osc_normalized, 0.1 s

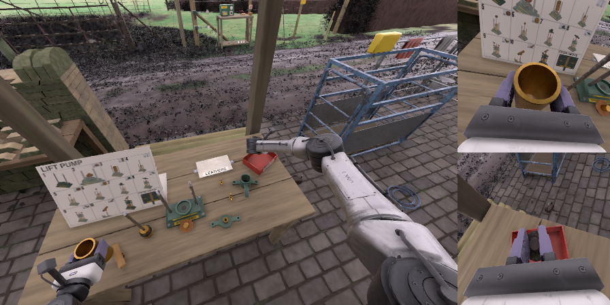R 560 -651 868, 7 -82 -57, -100 -8 0, 19. L 609 206 917, 87 -37 -32, -39 -92 0, 58. Base. Camera 219 -53 1521, 50 -45 -74, -66 -75 0

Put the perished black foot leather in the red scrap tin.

[-0.004, -0.001, -0.003, 0.001, -0.004, -0.006, 0.71, 0.000, 0.000, 0.000, 0.000, 0.000, 0.000, -0.02, 0.000, 0.000, 0.000]
